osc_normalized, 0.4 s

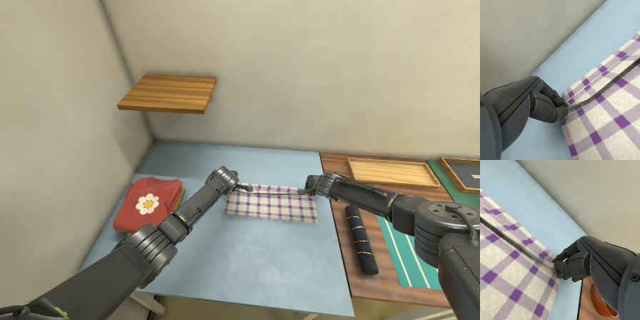R 645 -213 19, 2 0 -100, 100 2 2, 0, tips 17 48 100, 20 53 108, 4 32 100, -11 39 103, -24 40 92. L 640 80 18, 2 -1 -100, -100 -2 -2, 0, tips 13 -35 104, 18 -42 106, 4 -40 105, -11 -38 102, -23 -40 92. Base. Camera 135 7 705, 69 6 -72, 9 -100 0

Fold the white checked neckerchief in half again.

[-0.110, -0.001, 0.122, 0.002, -0.029, 0.000, 1.00, -0.005, -0.008, 0.016, -0.002, -0.007, -0.002, 0.000, 0.000, 0.000, 0.000, 0.000, 0.000, 0.000, 0.000, 0.000, -0.113, -0.001, 0.118, 0.003, -0.026, 0.000, 1.00, 0.000, 0.000, 0.000, 0.000, 0.000, 0.000, 0.000, 0.000, 0.000, 0.000, 0.000, 0.000, 0.000, 0.000, 0.000, 0.000, 0.000, 0.000]
